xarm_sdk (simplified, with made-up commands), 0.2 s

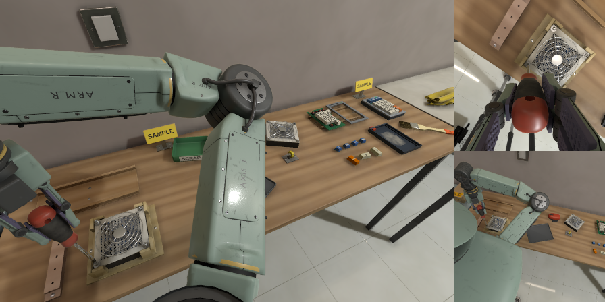R 487 187 211, 0 0 -100, 63 -78 0, 31. Base. Head -20 44. Camera 233 -28 539, 68 -25 -69, -34 -94 0
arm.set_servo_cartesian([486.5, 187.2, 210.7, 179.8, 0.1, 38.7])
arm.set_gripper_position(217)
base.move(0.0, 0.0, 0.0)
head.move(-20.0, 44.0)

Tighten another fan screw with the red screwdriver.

arm.set_servo_cartesian([486.3, 189.4, 210.7, 179.8, 0.1, 68.7])
arm.set_gripper_position(153)
base.move(-0.2, 0.1, 0.0)
